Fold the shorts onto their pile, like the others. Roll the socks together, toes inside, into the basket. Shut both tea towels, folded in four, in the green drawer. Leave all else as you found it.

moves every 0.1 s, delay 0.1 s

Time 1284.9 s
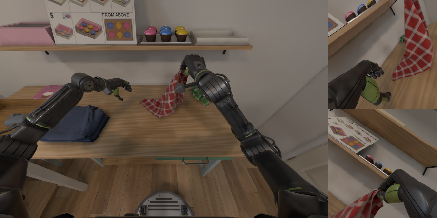C546 R522561369482562576486421560000t515540625i519553626m505551627r488547621l472549609e587599289 L446600373515596524450528418055t515488624i521418626m504418625r488418622l472416609e388580280 E500546

R484499496500499500500 B503485497
R483499496 B503484497
R483499496 B503484497
R483499496 B503484497
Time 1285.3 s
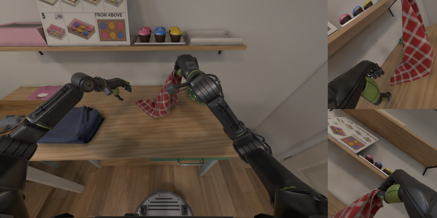C546 R515561368481562576485421560000t515540625i519553626m505551627r488547621l472549609e581600291 L446600373515596524450528418055t515488624i521418626m504418625r488418622l472416609e387580279 E500546

R482499495500499500500 B503484498
R483499496 B503484498
R484499496 B503485497
R485499496 B503486497
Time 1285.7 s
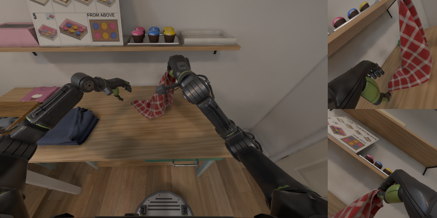C546 R506561366480562576484421560000t515540625i519553626m505551627r488547621l472549609e573600294 L446600373514596524450528418055t515488624i521418626m504418625r488418622l472416609e388580280 E500546

R486499496501499500500 B502487498
R487499496 B502488498
R488499496 B502489498
R490498497e493497503 B502491498
